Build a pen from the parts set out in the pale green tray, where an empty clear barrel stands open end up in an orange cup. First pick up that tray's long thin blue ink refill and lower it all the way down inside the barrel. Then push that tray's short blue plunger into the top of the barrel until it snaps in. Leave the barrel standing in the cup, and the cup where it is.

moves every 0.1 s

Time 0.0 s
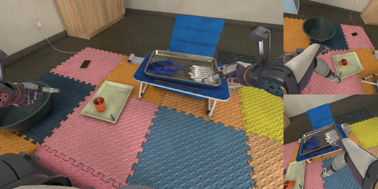C546 R566576349443566549573513567096t515488623i521606624m504606625r487607622l472604602e628575252 L407591342542566562591470471096t515512623i521394624m504394625r487393622l472396602e374594242 E520546

hold
R500503500 L500503500
R500509500e500509500 L500509500e500509500
R500518500e500518500 L500518500e500518500
R500525500e500524499 L500525500e500524499
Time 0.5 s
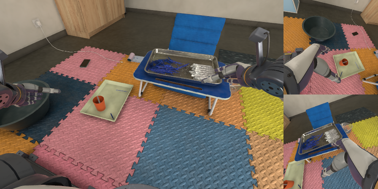C545 R567575351443566549573513567096t515488623i521606624m504606625r487607622l472604602e628573254 L408589345542566562591470470096t515512623i521394624m504394625r487393622l472396602e375592245 E520546

R500527500e500525499 L500526500e501524498
R500526500e500524499 L500525500e501524498
R500522500e500522500 L500522500e500522500
R500519500e500521501 L500520500e499521501
R500514500e500518502 L500515500e498519504
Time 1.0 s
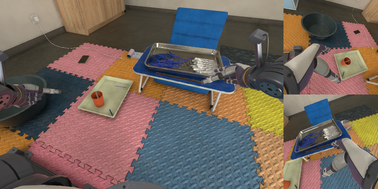C546 R567578349443566549573513567096t515488623i521606624m504606625r487607622l472604602e628575251 L408593343542566562591470470096t515512623i521394624m504394625r487393622l472396602e375594243 E520546

hold
hold
hold
R500502500
L500501500
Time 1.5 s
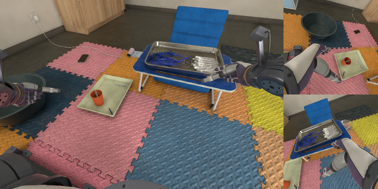C546 R566575350443566549573513567096t515488623i521606624m504606625r487607622l472604602e627573254 L406590344542566562591470471096t515512623i521394624m504394625r487393622l472396602e374593244 E520546

hold
B500503496
B500512485
B501524470
B501536456
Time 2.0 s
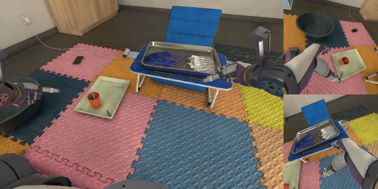C545 R570574348444566550574513565096t515488623i521606624m504606625r487607622l472604602e630573251 L410589346544566561590470468096t515512623i521394624m504394625r487393622l472396602e377592244 E520546

B500545445
B498552436
B495557430
B492559428
B489557430
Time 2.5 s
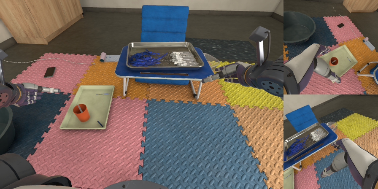C545 R567574350444566550574513566096t515488623i521606624m504606625r487607622l472604602e629572256 L407589347543566561590470469096t515512623i521394624m504394625r487393622l472396602e375592245 E520546

B486551435
B486545441
B487537451
B489526465
B493514479
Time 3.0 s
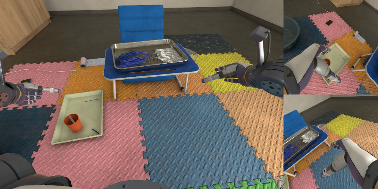C545 R564576350444566550574513567096t515488623i521606624m504606625r487607622l472604602e625574254 L405590345543566561590470470096t515512623i521394624m504394625r487393622l472396602e372593245 E520546

hold
hold
hold
hold
hold
E504500
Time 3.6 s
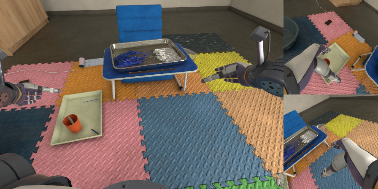C545 R567576350443566549573513567096t515488623i521606624m504606625r487607622l472604602e628575253 L407591345542566562591470470096t515512623i521394624m504394625r487393622l472396602e374594245 E520546

E523501
E551501
E575502
E580502
E562501
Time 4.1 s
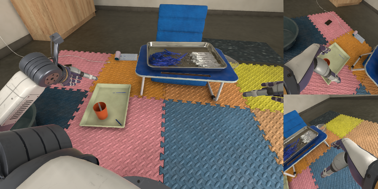C545 R596572333457566561587513547096t515488623i521606624m504606625r487607622l472604602e632570225 L440586366556566550581470449096t515512623i521394624m504394625r487393622l472396602e384589277 E537546

hold
hold
hold
hold
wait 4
Li501500500r500511501l500502501
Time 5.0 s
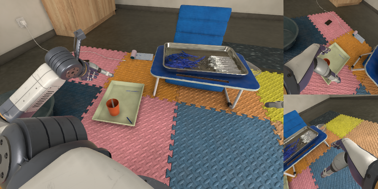C546 R608575315466566567593513534096t515488623i521606624m504606625r487607622l472604602e628573203 L458589370563566541573470438096t515512623i521394624m504394625r487393622l472396602e390592291 E542546

Li502500500m501500500r500542494l502524507
Li502500500m502500500r502563467l506554496
Lr503549448l507560468
Ll504537455
Ll501510466
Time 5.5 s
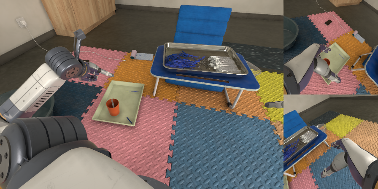C546 R608575315466566567593513534096t515488623i521606624m504606625r487607622l472604602e628573203 L458589370563566541573470438096t515512623i523394624m506394625r490460574l479462576e390592291 E542546

hold
Lr500500495l501499494
Rm500498500
Ri498500500m500481499r500489501l500498501 Lr500500498
Ri496500500m500456485r500458494l502476507 Lr500500499l500500499
